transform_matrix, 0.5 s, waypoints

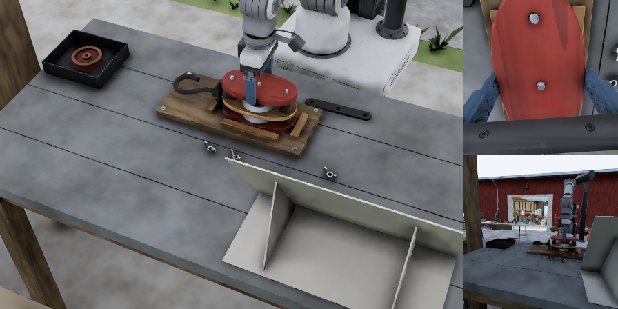R 441 31 937, 0 0 -100, 99 17 0, 93. Base. Camera 1413 615 1932, -56 -39 -73, -53 84 -4
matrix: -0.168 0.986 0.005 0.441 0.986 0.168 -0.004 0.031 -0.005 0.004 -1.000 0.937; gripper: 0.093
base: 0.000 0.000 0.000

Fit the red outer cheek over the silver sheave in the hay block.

matrix: -0.164 0.986 0.003 0.441 0.986 0.164 -0.001 0.031 -0.001 0.003 -1.000 0.925; gripper: 0.081
base: -0.001 0.000 0.000
